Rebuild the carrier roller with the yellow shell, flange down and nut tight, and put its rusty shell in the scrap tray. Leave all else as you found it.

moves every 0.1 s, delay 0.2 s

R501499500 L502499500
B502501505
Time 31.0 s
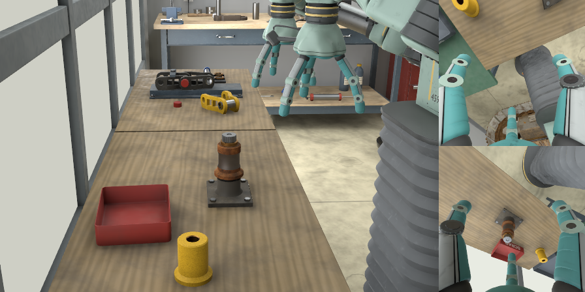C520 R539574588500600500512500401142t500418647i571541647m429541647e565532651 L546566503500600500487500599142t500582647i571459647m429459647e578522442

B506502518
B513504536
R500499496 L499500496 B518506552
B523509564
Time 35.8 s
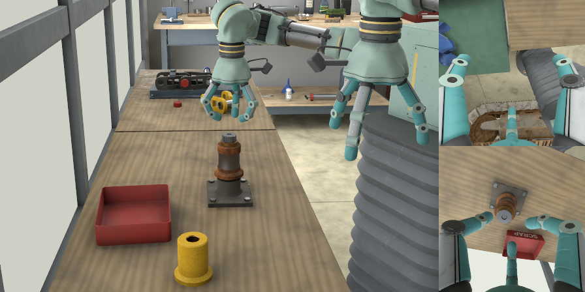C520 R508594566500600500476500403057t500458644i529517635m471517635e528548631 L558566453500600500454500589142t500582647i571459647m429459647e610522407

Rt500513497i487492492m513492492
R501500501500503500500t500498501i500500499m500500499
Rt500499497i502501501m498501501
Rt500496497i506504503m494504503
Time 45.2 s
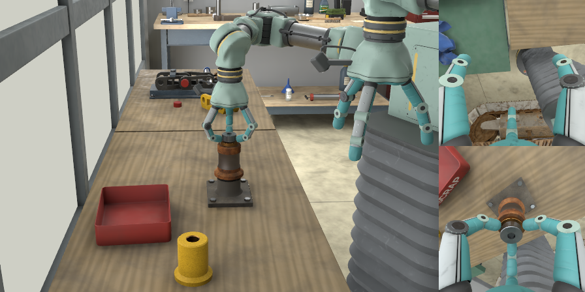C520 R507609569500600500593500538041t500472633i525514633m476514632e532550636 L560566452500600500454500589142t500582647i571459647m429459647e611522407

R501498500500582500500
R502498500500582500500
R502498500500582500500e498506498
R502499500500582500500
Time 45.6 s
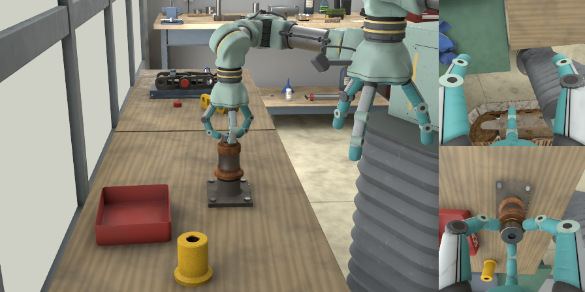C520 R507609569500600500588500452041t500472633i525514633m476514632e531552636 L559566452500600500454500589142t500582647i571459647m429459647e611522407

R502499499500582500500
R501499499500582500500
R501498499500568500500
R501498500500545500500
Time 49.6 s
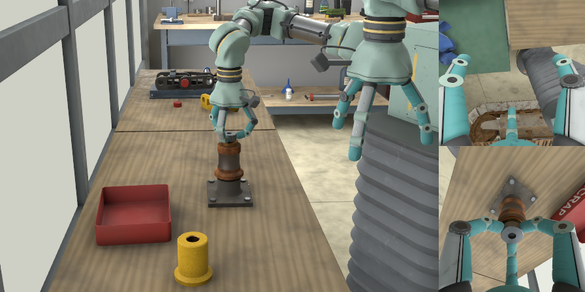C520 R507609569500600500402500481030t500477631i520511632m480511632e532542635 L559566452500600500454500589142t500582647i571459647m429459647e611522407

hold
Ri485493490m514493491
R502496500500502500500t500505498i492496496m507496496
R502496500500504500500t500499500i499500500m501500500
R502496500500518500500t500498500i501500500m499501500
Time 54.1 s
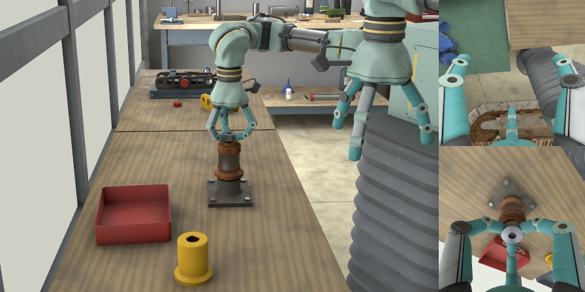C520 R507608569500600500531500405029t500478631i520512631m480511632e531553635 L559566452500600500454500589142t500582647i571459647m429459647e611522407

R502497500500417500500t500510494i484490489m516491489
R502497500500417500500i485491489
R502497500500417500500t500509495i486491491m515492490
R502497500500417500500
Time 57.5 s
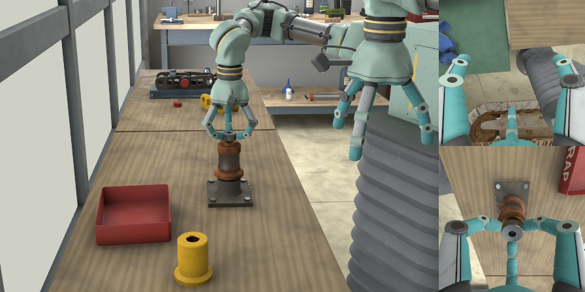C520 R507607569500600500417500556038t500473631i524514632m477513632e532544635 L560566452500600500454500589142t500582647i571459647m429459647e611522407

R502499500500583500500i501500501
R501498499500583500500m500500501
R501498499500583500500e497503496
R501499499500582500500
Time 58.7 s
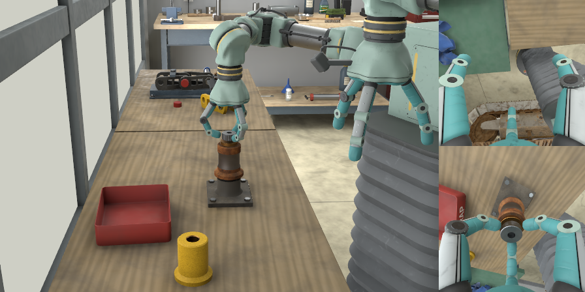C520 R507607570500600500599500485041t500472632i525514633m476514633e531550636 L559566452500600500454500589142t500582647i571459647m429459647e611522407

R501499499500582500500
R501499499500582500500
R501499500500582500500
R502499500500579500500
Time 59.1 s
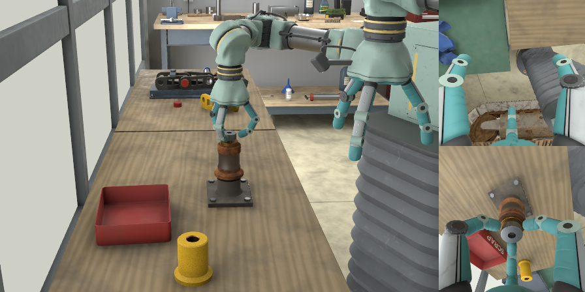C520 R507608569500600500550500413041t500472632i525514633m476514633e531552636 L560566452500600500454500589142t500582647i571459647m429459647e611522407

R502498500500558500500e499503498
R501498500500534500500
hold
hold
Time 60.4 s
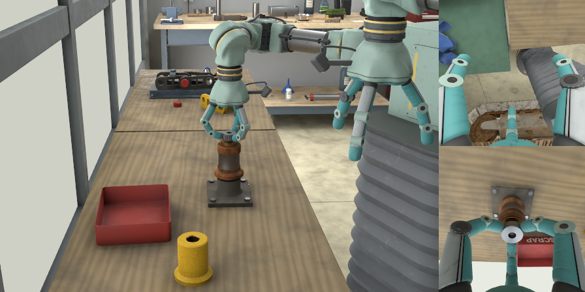C520 R507608569500600500460500408033t500476633i521512633m478512633e531554635 L560566452500600500454500589142t500582647i571459647m429459647e611522407

R501498500500422500500
R501497500500419500500t500514491i479488484m523489483
R501497500500418500500t500512492i482489486m522490485
R501497499500417500500t500511494i483489488m520491487e499490498
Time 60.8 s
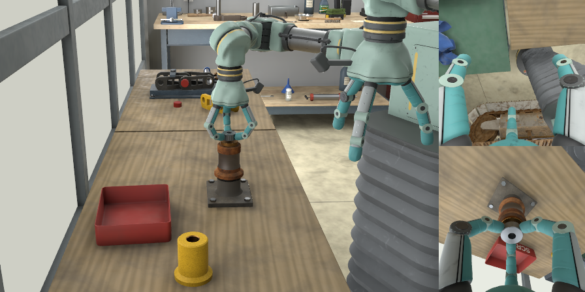C520 R507608569500600500521500402029t500478631i519512632m479510632e531553636 L559566452500600500454500589142t500582647i571459647m429459647e611522407

R502497499500417500500t500510494i485490489m519492488
R502497499500417500500t500509495i486491490m518493489
R502497500500417500500t500508495i487491491m517494490
R502497500500417500500i487492491m516494491
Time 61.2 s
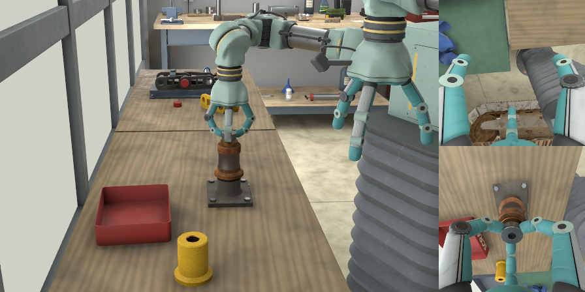C520 R507608569500600500589500455029t500478631i519512632m479510632e531551636 L559566452500600500454500589142t500582647i571459647m429459647e611522407

R502497500500417500500
R502497500500417500500i488493492e499489497
R502497500500417500500t500508496m515495492
R502497500500417500500
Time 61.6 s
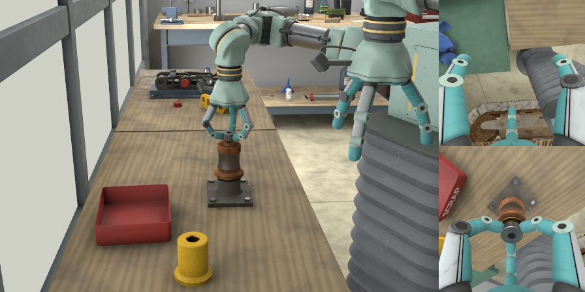C520 R507608569500600500591500542030t500477631i519511632m479510632e532549636 L559566452500600500454500589142t500582647i571459647m429459647e611522407

R502497500500418500500
R502497500500418500500
R502496500500417500500
R502496500500417500500
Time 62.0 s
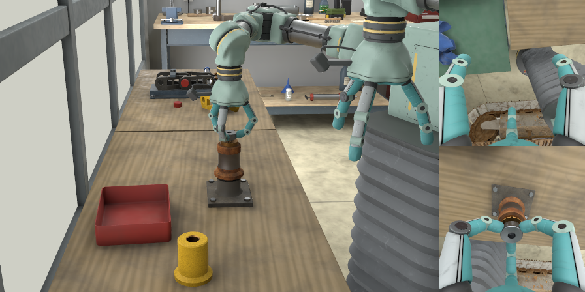C520 R507608569500600500524500597030t500477632i520511632m480510632e532546635 L559566452500600500454500589142t500582647i571459647m429459647e611522407

R502496500500417500500
R502496500500417500500i488494492m514495492
R502496500500417500500t500507495e499489496
R502496500500417500500t500507496
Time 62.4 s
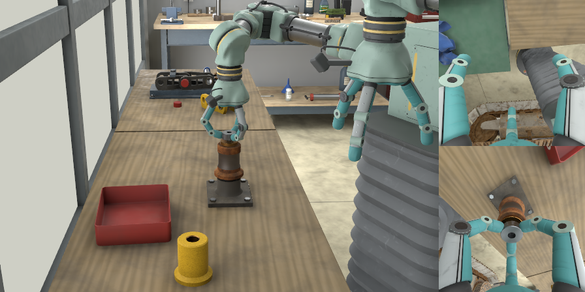C520 R507608569500600500439500579030t500477632i520511632m480511632e532544635 L559566452500600500454500589142t500582647i571459647m429459647e611522407

R502496500500422500500m513495493
R502496500500442500500
hold
hold
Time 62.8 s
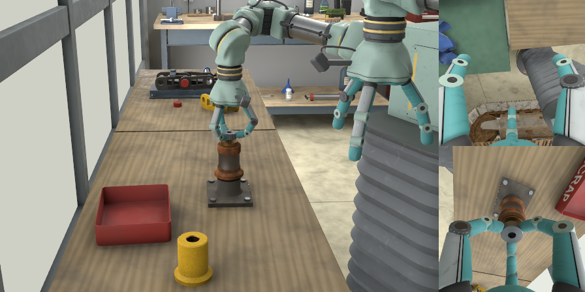C520 R507607569500600500400500503030t500477632i520511632m480511632e532542635 L559566452500600500454500589142t500582647i571459647m429459647e611522407

hold
hold
hold
R502497500500502500500t500503498i494497496m507497496
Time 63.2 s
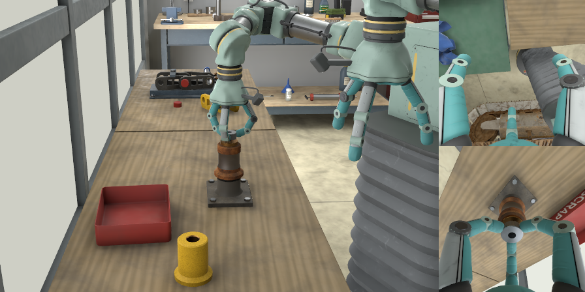C520 R507607569500600500403500474030t500477632i520511632m480511632e532541635 L559566452500600500454500589142t500582647i571459647m429459647e611522407

R502497500500507500500t500501500i499500500m501500500
R502497500500528500500t500498500i501501500m499501500
R502497500500551500500t500497500i502501500m498501500
R501498500500570500500t500496499i503502499m497501499
R501498500500579501500m497501499
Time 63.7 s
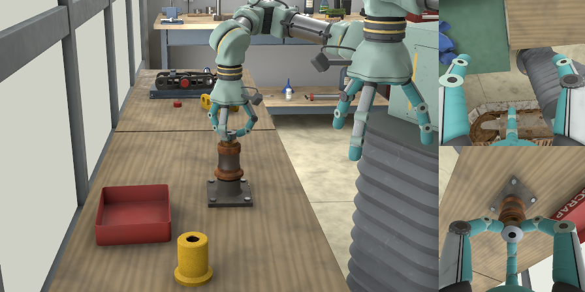C520 R507607569500600500402500482033t500476632i522512633m479512633e532541635 L560566452500600500454500589142t500582647i571459647m429459647e611522407

R501499500500582501500t500498500e498506499
R501499500500582501500i501501500
R502499500500582500500t500499501
R502499499500582500500
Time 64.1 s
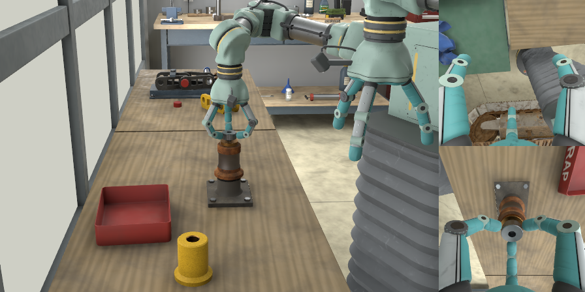C520 R507607569500600500418500557039t500472631i524513632m476514632e532544635 L559566452500600500454500589142t500582647i571459647m429459647e611522407

R502499499500583500500
R501499500500583500500e498504498
R501498500500583501500
R501498500500583500500
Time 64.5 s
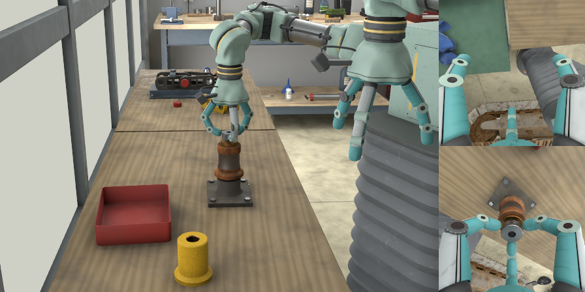C520 R507607569500600500492500600041t500471632i525514632m476514632e532546635 L560566452500600500454500589142t500582647i571459647m429459647e611522407

R502498500500582500500
R502499500500582500500
R502499500500582500500
R501499499500583500500
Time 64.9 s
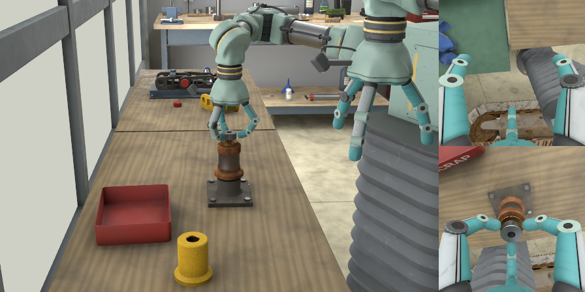C520 R507607569500600500573500568041t500471632i525514632m476514632e532547636 L560566452500600500454500589142t500582647i571459647m429459647e611522407

R501499499500583500500
R501499499500583500500e497504496
R502499500501583500500
R502498500500583500500
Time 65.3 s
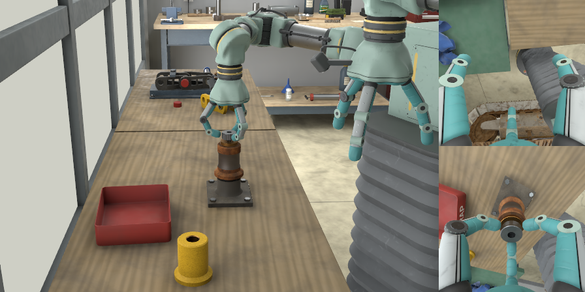C520 R507607569500600500599500485041t500471632i525514632m476514632e531550636 L559566452500600500454500589142t500582647i571459647m429459647e611522407

R502498500500583500500
R501498500500583500500
R501499500500582500500
R501499500500578500500
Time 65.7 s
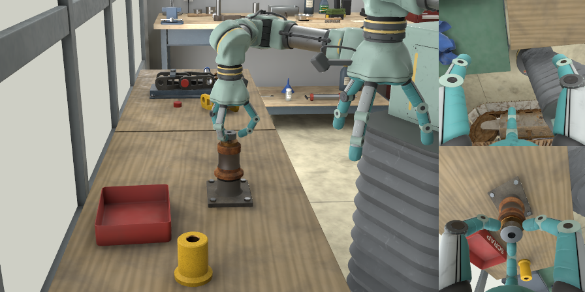C520 R507607569500600500550500413041t500471632i525514632m475514632e531552636 L559566452500600500454500589142t500582647i571459647m429459647e611522407

R502499499500557500500
R502499499500534500500
hold
R501498500
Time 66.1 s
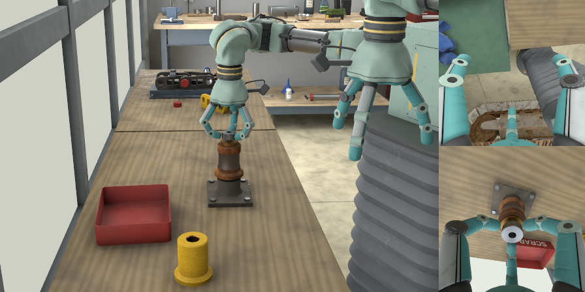C520 R507607569500600500469500405041t500471632i525514632m475514632e531555636 L559566452500600500454500589142t500582647i571459647m429459647e611522407

R501498500
hold
hold
R502499500500499500500t500505500i497499500m503498500
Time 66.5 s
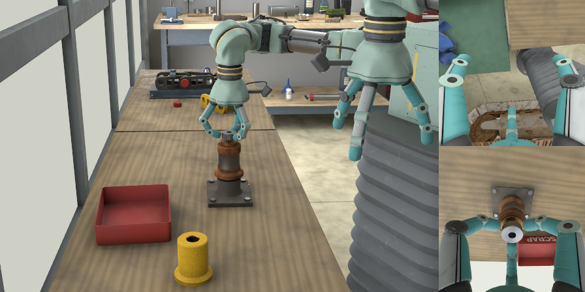C520 R507607569500600500457500409041t500471632i525514632m475514632e531555635 L560566452500600500454500589142t500582647i571459647m429459647e611522407

Rt500506500i496498500m504498500
R502499500500497500500m504498500
R501499500500492500500t500503500i496498500m504498500
R501499500500472500500t500501499i496498498m505497498e499495497
R501499499500449500500t500509494i485491490m515491490
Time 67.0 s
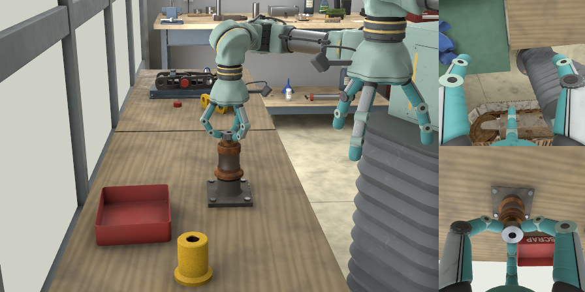C520 R507607569500600500459500409033t500476633i522513632m478512633e531555636 L559566452500600500454500589142t500582647i571459647m429459647e611522407

R502498499500431500500t500516489i477486482m523487481
R502498500500422501500t500513492i482488487m519491486
R502497500500419501500t500513492i482488487m521491486
R501497500500417501500t500515490i481486484m524490483
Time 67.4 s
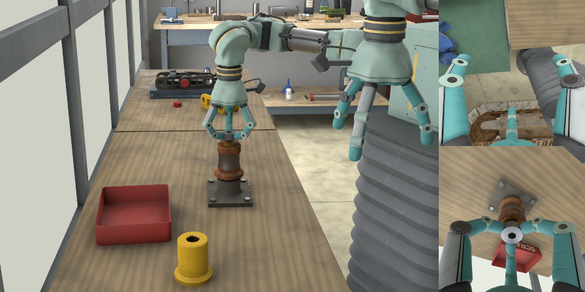C520 R507608569501600500510500401030t500478631i519512631m479510632e531553635 L559566452500600500454500589142t500582647i571459647m429459647e611522407

R501497500500417500500t500517489i479484481m526489480e499491498
R502497500500417500500t500518488i478484480m527488479
R502497500500417500500
R502497500500417500500i478483480
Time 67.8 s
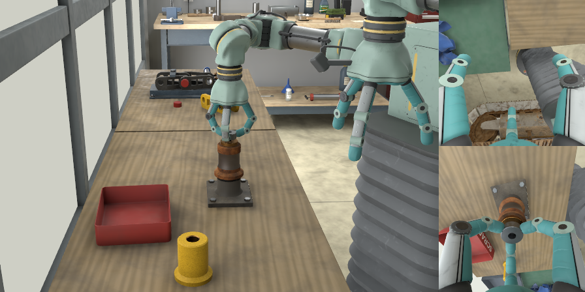C520 R507608569500600500584500445029t500478631i519513631m479510632e531552636 L559566452500600500454500589142t500582647i571459647m429459647e611522407

R502497500500417500500
R502497500500417500500e500490499
R502497500500417500500
R502496500500418500500m527489479
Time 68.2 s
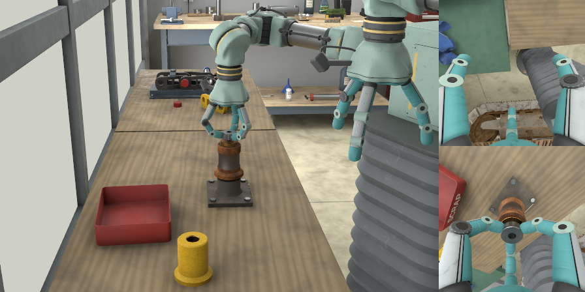C520 R507607569500600500595500532029t500478632i518513631m479510632e531549636 L559566452500600500454500589142t500582647i571459647m429459647e611522407

R502496500500418500500
R502496500500418500500
R502496500500417500500t500517488i479483480m527490479
R502496500500417500500
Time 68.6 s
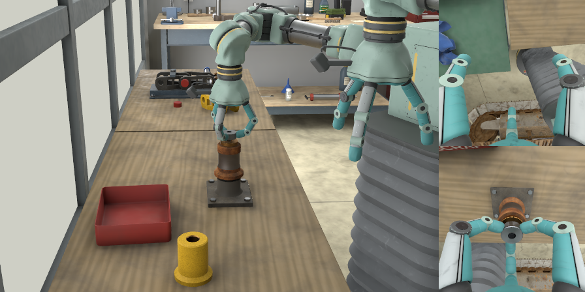C520 R507607569500600500535500594029t500478632i519512631m479510632e532547636 L559566452500600500454500589142t500582647i571459647m429459647e611522407

R502496501501417500500e499490497
R502496500501417500500e498489495
R502497500501417500500i479483481m526491480e498490495
R501498500500417500500
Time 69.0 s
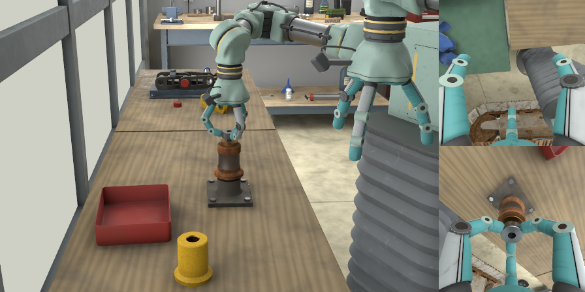C520 R507607569500600500448500586030t500477632i519512631m480510632e532545636 L560566452500600500454500589142t500582647i571459647m429459647e611522407

R501498500500417500500
R501498500500422500500
R502498500500442500500
hold
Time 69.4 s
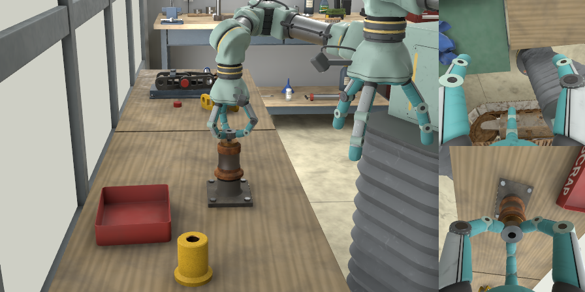C520 R507607569500600500401500513030t500477632i520512632m480510632e532542635 L559566452500600500454500589142t500582647i571459647m429459647e611522407

R502498500500486500500
Rt500515490i481484483m523492483
Rt500512493i486486488m519495488
Rt500511493
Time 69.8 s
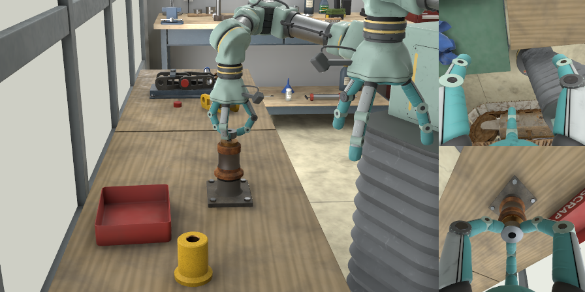C520 R507607569500600500404500474030t500477632i520512632m480510632e532541635 L559566452500600500454500589142t500582647i571459647m429459647e611522407

R501498499
R501494499t500512492i483487487
R502487499
R503480493
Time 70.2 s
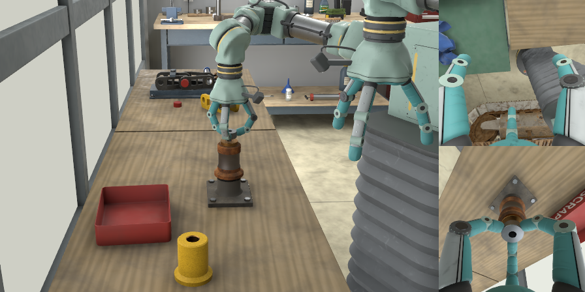C520 R507607570500600500404500473030t500477632i522510632m482512631e532541635 L559566452500600500454500589142t500582647i571459647m429459647e611522407

R506476482i481488486m517492488
R510479464500504500500e483480470
R515486443500512500500t500514491i480488485m518491487
R518496427500520500500t500516490i478487483m520489485
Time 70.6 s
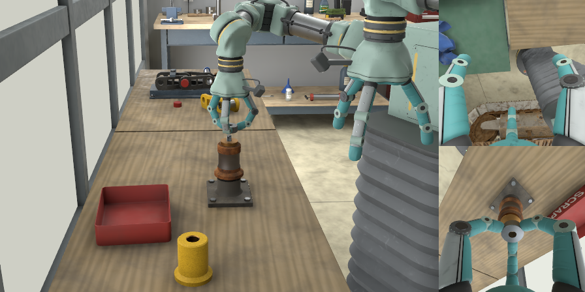C520 R507601567500600500404500473030t500477632i522510632m482512631e532539634 L560566452500600500454500589142t500582647i571459647m429459647e611522407

R520508418500527500500t500517488i475486479m522488482
R520523421500531500500t500518487i474485478m523487481
R518540431500533500500
R515556447499534500500i476485479
